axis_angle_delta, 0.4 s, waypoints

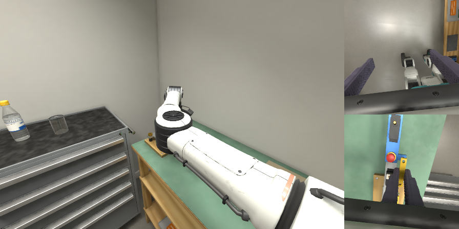R 593 -444 125, 3 1 -100, 1 100 1, 12. L 409 163 319, 0 0 -100, 0 -100 0, 128. Base. Head -40 25. Camera 141 -59 560, 70 -58 -42, -64 -77 0

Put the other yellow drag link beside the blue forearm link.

right position: -0.2 0.0 -0.9; gripper: 0.0
left position: 0.0 0.0 0.0
base: 0.0 0.0 0.0
